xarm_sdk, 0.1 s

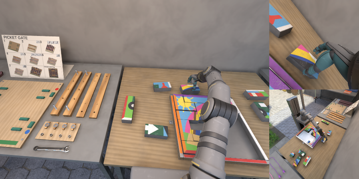R 684 -175 59, 0 0 -100, 99 10 0, 70, tips 13 -2 104, 18 80 106, 3 80 105. Base. Camera 21 164 670, 70 5 -71, 7 -100 0
arm.set_servo_cartesian([684.1, -174.9, 58.6, 179.9, 0.0, 95.8])
arm.set_gripper_position(734)
arm.move_thumb(12.6, -1.9, 104.3)
arm.move_index(17.6, 80.4, 105.5)
arm.move_middle(3.4, 80.2, 105.2)
base.move(0.0, 0.0, 0.0)

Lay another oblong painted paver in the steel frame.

arm.set_servo_cartesian([684.2, -174.6, 37.7, 180.2, -0.2, 95.8])
arm.set_gripper_position(665)
arm.move_thumb(12.6, 2.6, 104.3)
arm.move_index(17.6, 77.4, 105.5)
arm.move_middle(3.4, 76.2, 105.2)
